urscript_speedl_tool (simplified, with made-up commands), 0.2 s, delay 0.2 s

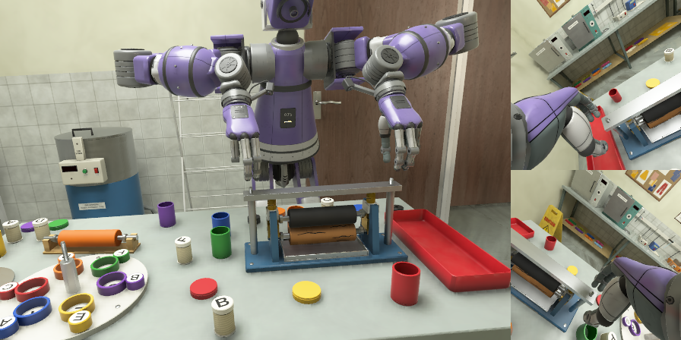R -21 195 683, 0 100 1, 12 1 -99, 46, tips 15 16 124, 24 77 125, 7 77 125, -10 41 66. L 286 194 699, 0 100 0, -12 0 99, 45, tips 15 -17 124, 24 -77 125, 6 -77 125, -10 -40 66. Base. Camera 1190, -1 28 96, 100 5 0

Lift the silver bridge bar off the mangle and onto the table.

right: speedl(in_tool([-0.003, 0.021, 0.077, -0.03, -0.02, 0.02]), a=5)
right: rq_move(133)
right: set_thumb([0.000, 0.000, 0.000])
right: set_index([0.000, 0.000, 0.000])
right: set_middle([0.000, 0.000, 0.000])
right: set_ring([0.000, 0.000, 0.000])
left: speedl(in_tool([0.008, -0.023, 0.079, 0.02, -0.02, 0.03]), a=5)
left: rq_move(134)
left: set_thumb([0.000, 0.000, 0.000])
left: set_index([0.000, 0.000, 0.000])
left: set_middle([0.000, 0.000, 0.000])
left: set_ring([0.000, 0.000, 0.000])
set_base([0.000, 0.000, 0.00])
